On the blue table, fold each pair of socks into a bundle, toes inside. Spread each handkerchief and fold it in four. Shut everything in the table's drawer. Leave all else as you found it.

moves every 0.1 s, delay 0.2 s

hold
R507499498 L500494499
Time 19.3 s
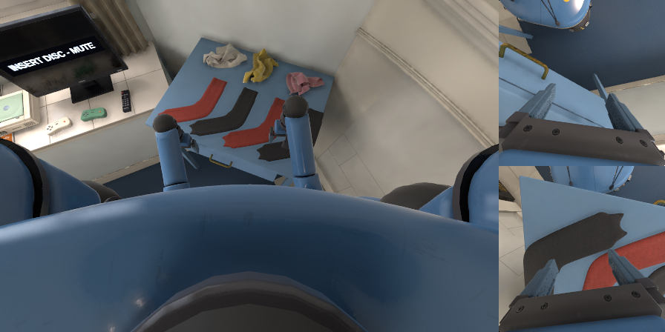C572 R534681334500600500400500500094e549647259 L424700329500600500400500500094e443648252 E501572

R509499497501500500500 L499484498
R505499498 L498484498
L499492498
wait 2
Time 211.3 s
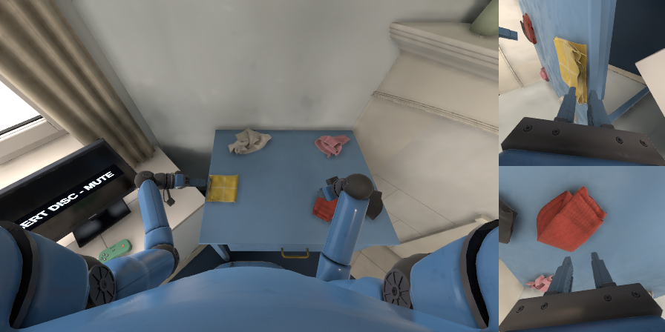C557 R574672327499593537406512467036e552654239 L445687345580555524440576525024e434651260 E500556

L499489502506499511503
L499489502506499510500
L499489501506498510503
L499489501505499509500
L499489501504499508504
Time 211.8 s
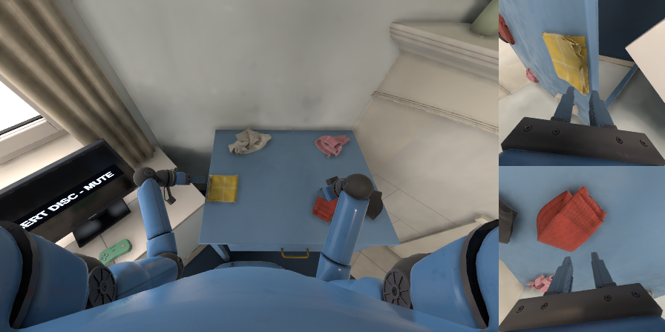C557 R574672327499593537406512467036e552654238 L444681346566567534425558531034e437653255 E500556

L499490501504499507500
L499491501504499507503
L499492501503499506500
L499494501503499505500
hold
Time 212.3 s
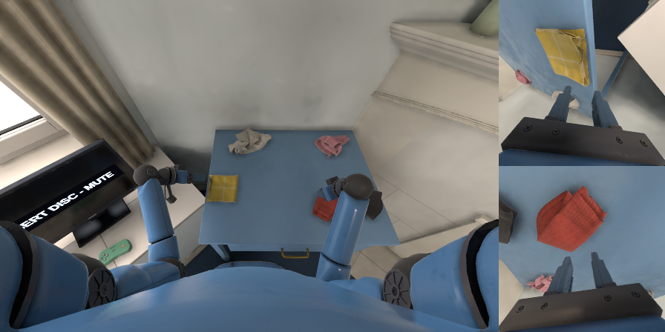C557 R574672327499593537406512467036e552654238 L444676347554573541416543534040e440653251 E500556

L500499500
hold
hold
L506498509500500504509
L512496520500500508519
L516494527500500510500
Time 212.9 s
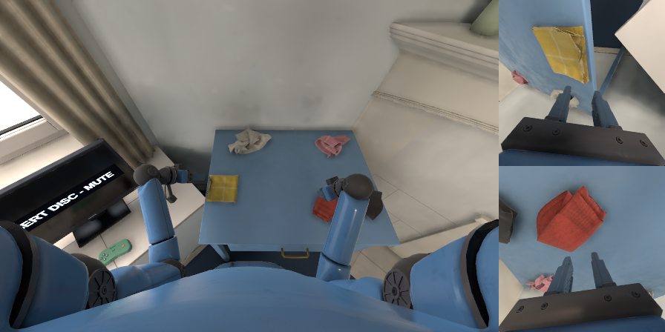C557 R574672327499593537406512467036e552654238 L444675348551575543414539534040e440653250 E500556

L518494530501500512529
L519495532501500513500
L519496531500499512505
L520498530499498510500
L522501529498498508504
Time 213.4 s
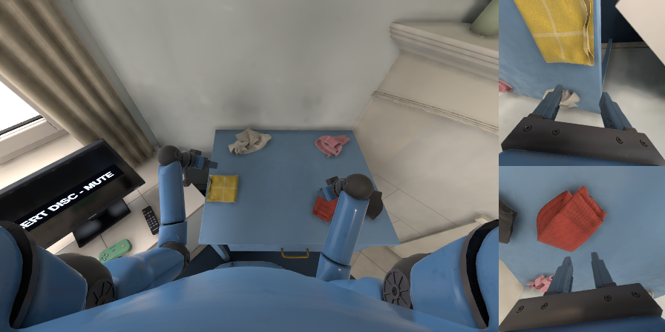C557 R574672327499593537406512467036e552654238 L453672363534584543408520534074e441651262 E500556

L524504529497497508500
L524506529496497508504
L524507528496497507500
L522507526497497506503
L519505521498498505500
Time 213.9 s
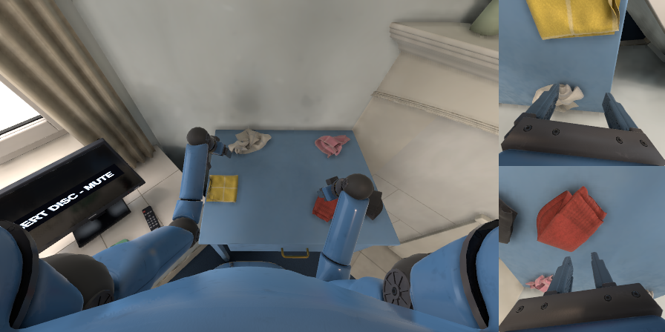C557 R574672327499593537406512467036e552654238 L466674380518590539404507529082e447645279 E500556

L515503516498498504500
L508502509
L502500503500500501500
hold
hold
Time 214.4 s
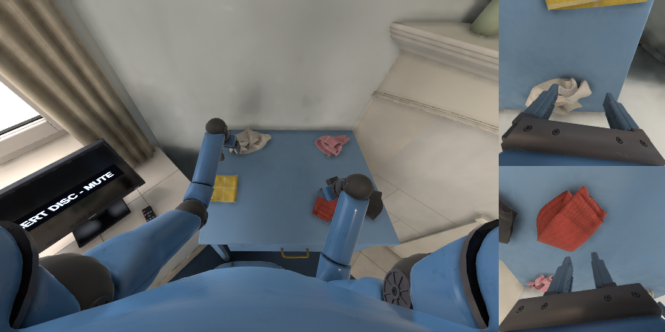C557 R574672327499593537406512467036e552654238 L473677389510593536403501525085e454638290 E500556

hold
hold
L510500502499502500495
L521500503498504501490
L528499505497505501500
L531499506497506501486
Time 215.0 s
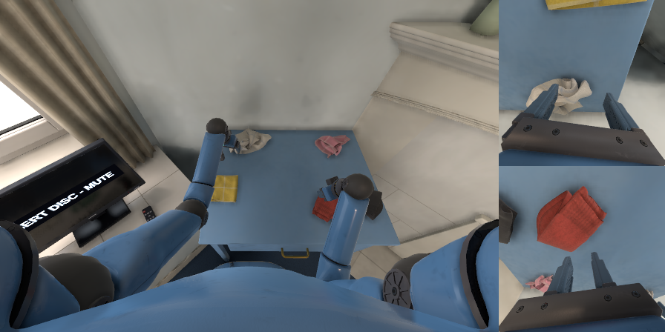C557 R574672327499593537406512467036e552654238 L475677389510593535404500526085e454637291 E500556

L528498505497506501500
L523499503497504501500
L513499502499502500500
L504499501500501500500
hold
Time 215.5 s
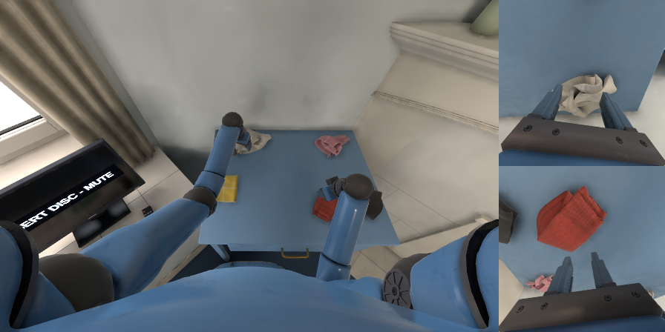C557 R574672327499593537406512467036e552654238 L490676392511595529407500535071e461630298 E500556

hold
hold
hold
L500500500500504501496
L500501500500508502493
L500501500501510503500
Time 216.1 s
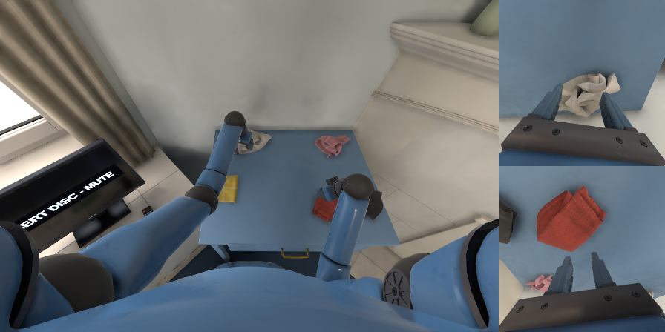C557 R574672327499593537406512467036e552654238 L491676392511595529407500536071e462629299 E500556

L500501501501512504500
L501501501501514504496
L501500501501515504493
L501501500501515505500
L501501501501516505496
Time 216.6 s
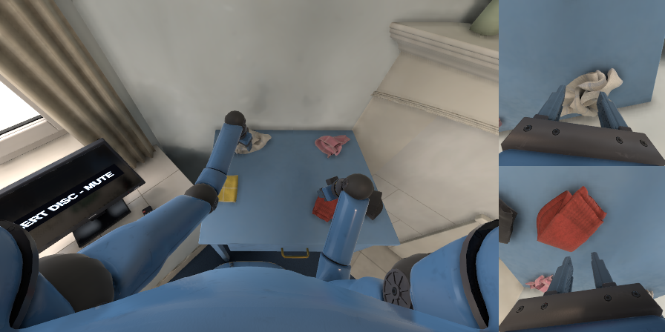C557 R574672327499593537406512467036e552654238 L491677392511595528416494555060e462629300 E500556

L501501501501517505500
L500501501501517506497
L500501501501517506500
L501501501501517505497
L501501500500517505500
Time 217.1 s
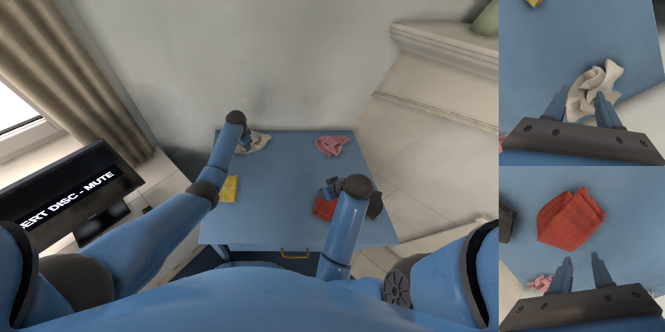C557 R574672327499593537406512467036e552654238 L491678393510596526438486577050e463627301 E500556

L501501501500517505496
L500500501501515505500
L500500501501514504497
L500501500501513504500
L500501501501512504496
